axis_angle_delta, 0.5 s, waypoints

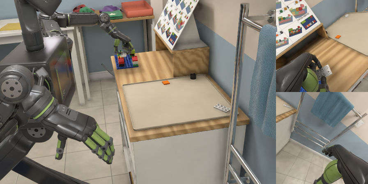R 240 -440 243, 0 0 -100, 100 0 0, 96, tips 15 -12 123, 21 106 124, 4 106 125, -13 107 122, -28 104 102. L 282 576 96, -2 -17 -98, -100 9 0, 16, tips 17 -25 107, 17 -67 108, 6 -45 63, -10 -43 56, -22 -42 51. Base. Camera 391 -976 679, -3 88 -47, 100 0 -6

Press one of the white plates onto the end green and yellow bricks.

right position: 0.0 0.0 0.0
left position: -2.8 12.1 -0.2; rotation: -0.09 0.02 1.00 11.7; gripper: 0.1; thumb: 0.0 -0.3 -0.2; index: 0.1 0.5 -0.2; middle: 0.0 0.1 0.1; ring: 0.0 0.0 0.0; little: 0.0 0.0 0.0
